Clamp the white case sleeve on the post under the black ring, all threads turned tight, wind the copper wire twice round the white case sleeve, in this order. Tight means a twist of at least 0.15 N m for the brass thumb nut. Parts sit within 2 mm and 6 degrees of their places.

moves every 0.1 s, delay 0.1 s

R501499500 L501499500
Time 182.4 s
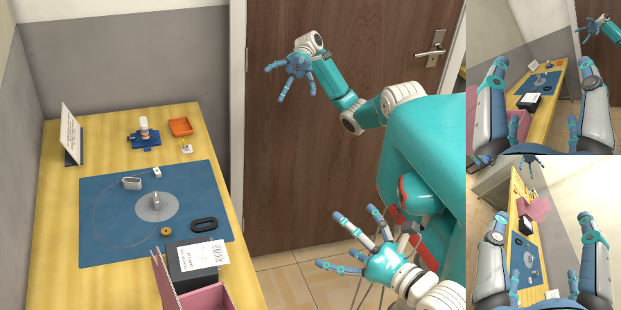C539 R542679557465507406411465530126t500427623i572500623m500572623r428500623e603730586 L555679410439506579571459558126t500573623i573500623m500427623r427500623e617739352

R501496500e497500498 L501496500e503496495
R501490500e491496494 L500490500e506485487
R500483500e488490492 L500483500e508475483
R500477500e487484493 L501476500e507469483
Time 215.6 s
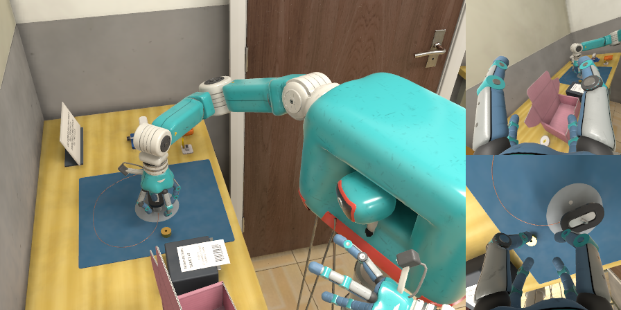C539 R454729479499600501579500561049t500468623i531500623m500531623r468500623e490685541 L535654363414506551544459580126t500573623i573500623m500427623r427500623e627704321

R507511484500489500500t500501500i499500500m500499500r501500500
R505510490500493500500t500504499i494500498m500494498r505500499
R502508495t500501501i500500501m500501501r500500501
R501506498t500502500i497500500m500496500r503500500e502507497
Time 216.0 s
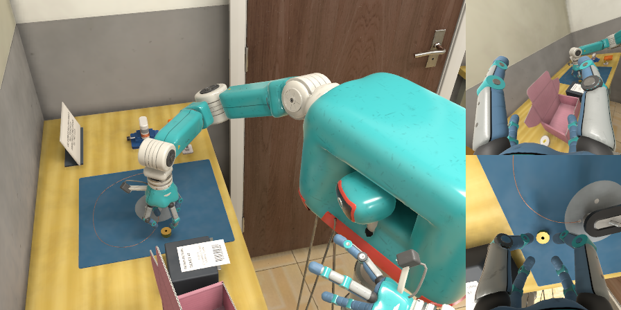C539 R456734474499600501572500569041t500472622i527500622m500527622r472500622e489687538 L535654363414506551544459580126t500573623i573500623m500427623r427500623e627704321

R501504499t500498501i502500501m500502501r498500501
Rt500499500r499500500
R500500501
hold
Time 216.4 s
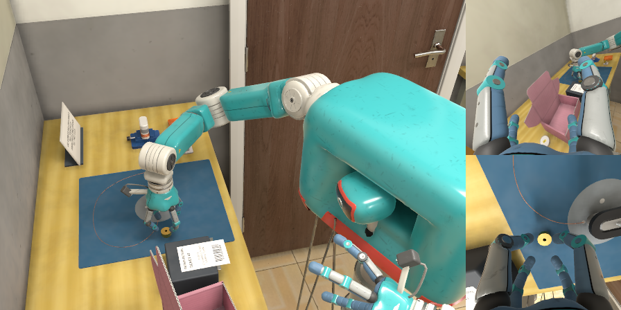C539 R457736473499600501572500569043t500471623i528500623m500528623r471500623e489689537 L535654363414506551544459580126t500573623i573500623m500427623r427500623e627704321

hold
hold
R501504501t500501500i498500500m500498500r501500500
R501509502t500504499i493500498m500493498r506500499
R501514501t500501500i499500500m500499500r501500500
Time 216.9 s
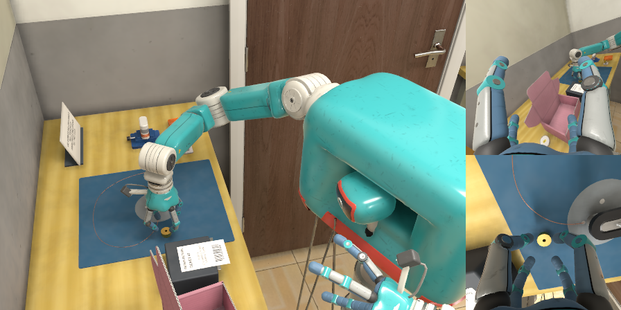C539 R457737474499600501572500569042t500472623i528500623m500527623r472500623e490690538 L535654363414506551544459580126t500573623i573500623m500427623r427500623e627704321

R500516501t500504499i495500499m500495499r505500499
R500513501499500500500t500500501i501500501m500502501r500500501
R501508501t500502499i497500499m500497499r503500499
R501505500t500499501i502500501m500503501r499500501
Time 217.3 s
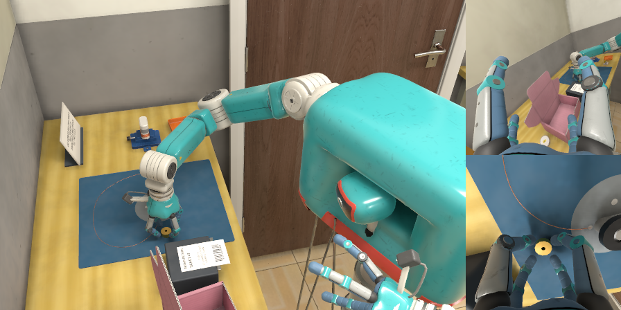C539 R456743474499600500573500569036t500475622i524500622m500524622r475500622e491692538 L535654363414506551544459580126t500573623i573500623m500427623r427500623e627704321

R500503500m500502501
Rr498500501
hold
hold
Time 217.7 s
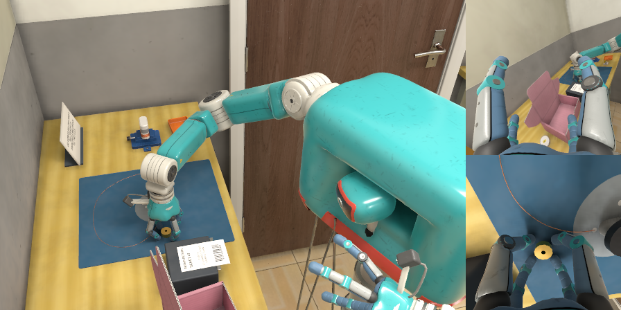C539 R456745474499600500572501569039t500474623i526500623m500526623r474500623e492693538 L535654363414506551544459580126t500573623i573500623m500427623r427500623e627704321

Rt500506500i495500500m500495500r505500500
hold
Rt500506500i495500500m500495500r505500500
Rt500506500i495500500m500494500r505500500
Rt500506500i495500500m500495500r505500500
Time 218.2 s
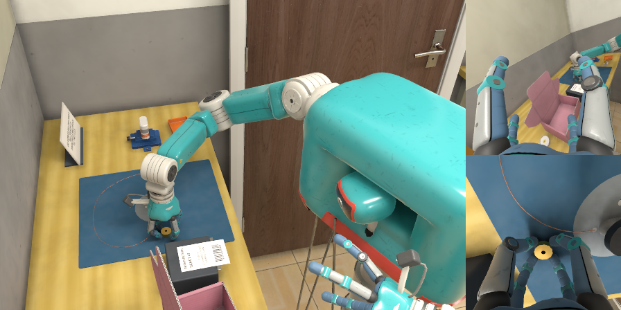C539 R456745474499600500573501569028t500480623i521500623m500521623r479500623e492693538 L535654363414506551544459580126t500573623i573500623m500427623r427500623e627704321

Rt500506500i495500500m500494500r505500500
Rt500502499i498500499m500497499r502500499
Rt500506496i492500496m500490495r508500496
Rt500510494i486500493m500484492r514500493
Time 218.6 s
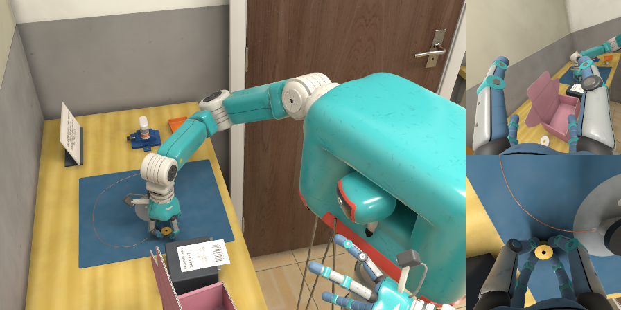C539 R456745474499600500573501569023t500482624i519500623m500519624r481500623e492693538 L535654363414506551544459580126t500573623i573500623m500427623r427500623e627704321

Rt500513493i483500491m500481490r517500491
Rm500482491r516500492
Ri484500492
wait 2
R500493502
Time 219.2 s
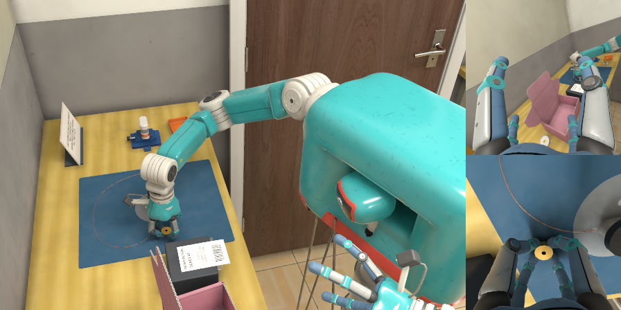C539 R456745474499600500573501569022t500483623i518500623m500518623r482500623e492693538 L535654363414506551544459580126t500573623i573500623m500427623r427500623e627704321

R500486503500499500500
R499479505500495500500
R497474508500491500500
R495471514500487500500
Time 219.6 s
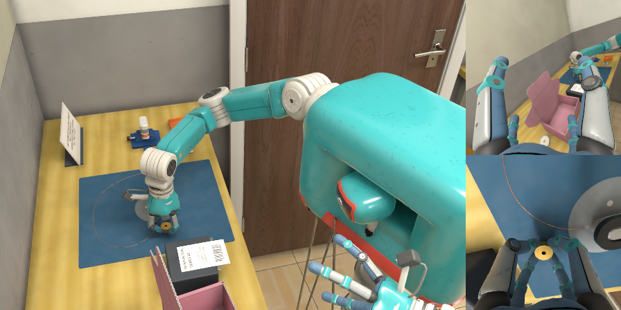C539 R456739476499600500569501573022t500483623i518500623m500518623r482500623e490688540 L535654363414506551544459580126t500573623i573500623m500427623r427500623e627704321

R493471521500485500500e501478515
R490478528500483500500e505478518
R489487533500483500500e508478519
R489493533500485499500e510481518
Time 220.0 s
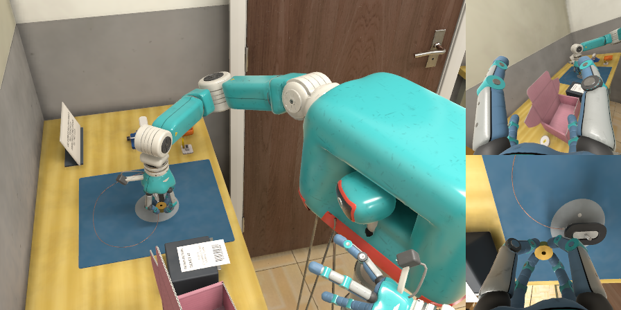C539 R452728486499600500550501587022t500483623i518500623m500518623r482500623e492678548 L535654363414506551544459580126t500573623i573500623m500427623r427500623e627704321

R490497530500487500500
R492500525501489500500
R494501520501491500500
R495501513500494500500
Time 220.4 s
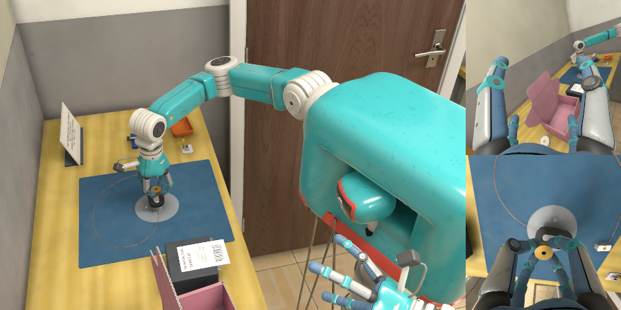C539 R448728497499600500533500594022t500483623i518500623m500518623r482500623e496672553 L535654364414506551544459580126t500573623i573500623m500427623r427500623e627704321

R497502509500496500500
R499503504
R500503501
hold
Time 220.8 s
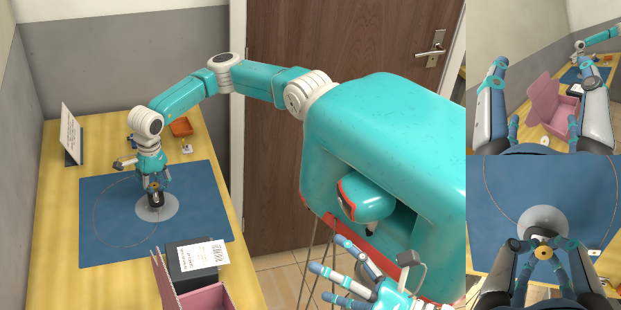C539 R447729501499600500528500596022t500483623i518500623m500518623r482500623e496672554 L535654363414506551544459580126t500573623i573500623m500427623r427500623e627704321

R501500500
hold
hold
R500499501
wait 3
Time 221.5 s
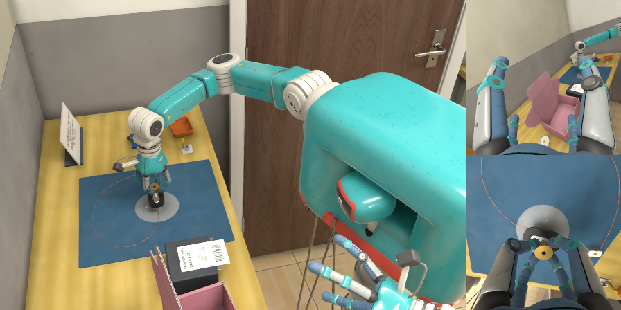C539 R447730501499600500528500596022t500483623i518500623m500518623r482500623e496672554 L535654363414506551544459580126t500573623i573500623m500427623r427500623e627704321

R501499500
R501502499
R500504499
R500504500
R500504500
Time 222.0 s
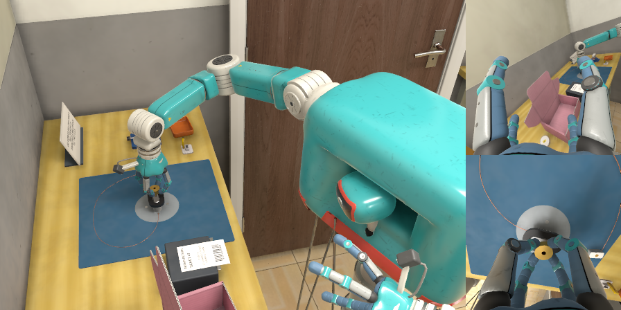C539 R447732500499600500528500596022t500483623i518500623m500518623r482500623e496673553 L535654363414506551544459580126t500573623i573500623m500427623r427500623e627704321

R501505500
R501504500
R501504500
R500502500
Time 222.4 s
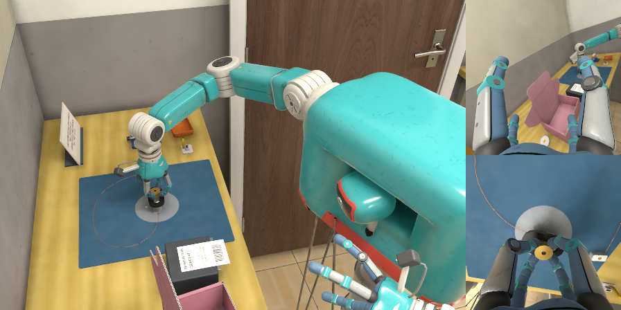C539 R447734500499600500528500596022t500483623i518500623m500518623r482500623e496674553 L535654363414506551544459580126t500573623i573500623m500427623r427500623e627704321

R500498500
hold
R500499500
hold
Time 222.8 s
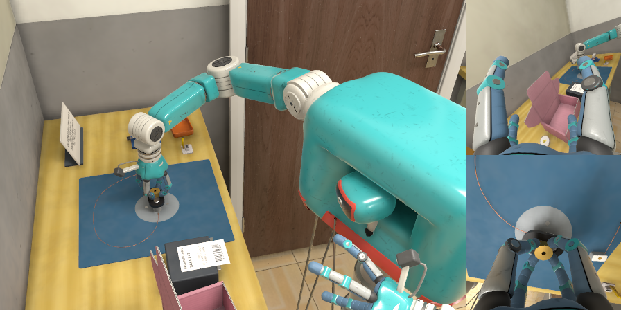C539 R447734500499600500528500596022t500483623i518500623m500518623r482500623e496674553 L535654363414506551544459580126t500573623i573500623m500427623r427500623e627704321

hold
R500499500500522500500
R500499500500545500500t500514493i482500490m500480489r518500490
R500499500500553501500i481500490r519500490
R501499500500554501500m500479489e505516497
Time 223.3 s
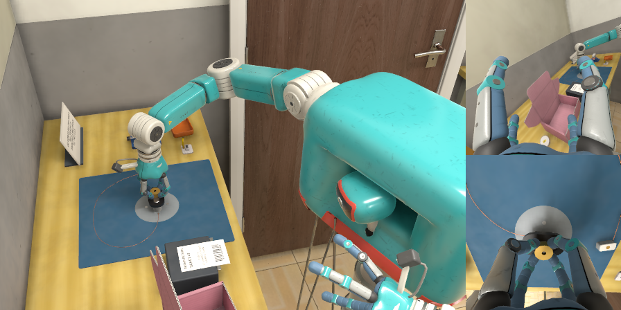C539 R447734500500600500557500582022t500483623i518500623m500518623r482500623e497676553 L535654363414506551544459580126t500573623i573500623m500427623r427500623e627704321

R501499500500554500500
R501499500500554500500
R501499499500554500500
R501499499500554500500
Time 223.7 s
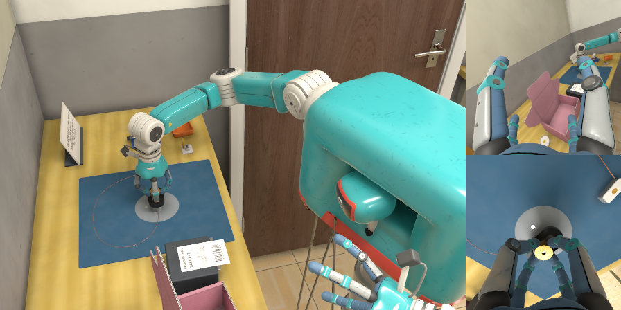C539 R447734501499600500599501515021t500483623i518500622m500518623r483500622e499682551 L535654363414506551544459580126t500573623i573500623m500427623r427500623e627703321

R501499499500554500500e504518493
R501499499500554501500
R501498499500554501500e501505498
R501499499500553500500e499500499
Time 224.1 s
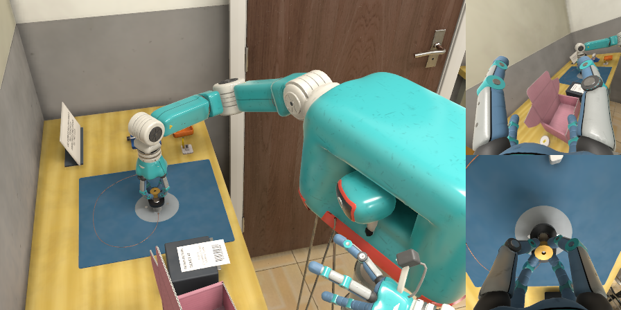C539 R447734501499600500572501430021t500483623i518500623m500518623r483500622e500689549 L535654364414506551544459580126t500573623i573500623m500427623r427500623e627704321

R501499498500553500500e499499500
R500498498500554500500
R500498498500554501500
R500498498500550501500
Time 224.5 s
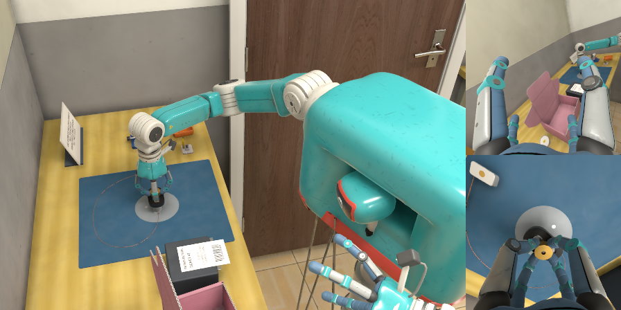C539 R447734501500600501499501400021t500483623i518500622m500518623r483500622e501691548 L535654364414506551544459580126t500573623i573500623m500427623r427500623e627704321

R500498498499531500500
R500498498499511500500
hold
hold
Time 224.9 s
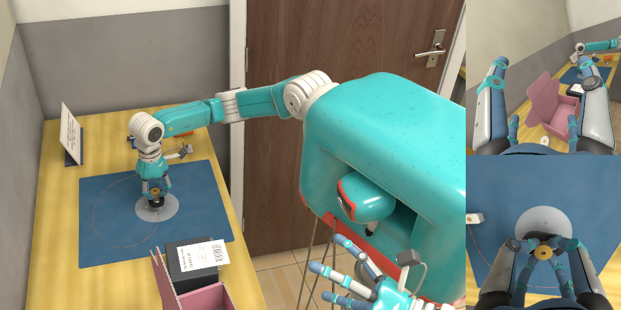C539 R447734501500600500462500408021t500483623i518500622m500518623r483500623e502694546 L535654364414506551544459580126t500573623i573500623m500427623r427500623e627704321

R500498500500500500500
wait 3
R500498499t500513494i484499492m500483492r516499492
R500498499500498501500t500505498i493500497m500493497r507500497
R500498499500493501500t500499500i501500500m500501500r499500500
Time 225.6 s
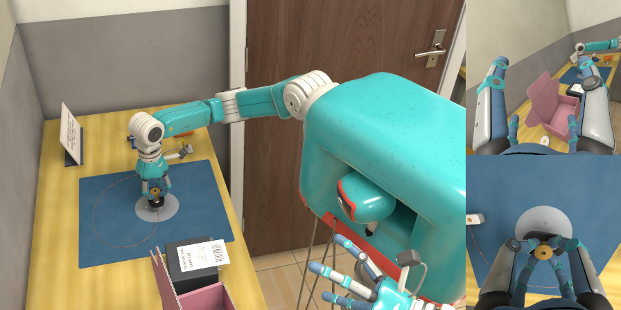C539 R447734501499600501462500407022t500483623i518500623m500518623r482500623e502694547 L535654364414506551544459580126t500573623i573500623m500427623r427500623e627704321

R500497499500485500500t500498500i502500500m500502500r498500500
R500498500500469500500t500497500i503500500m500503500r497500500
R501498500500454500500t500497500i503500500m500504500r497500500
R501499501500448499500t500494499i506500500m500506500r494500500
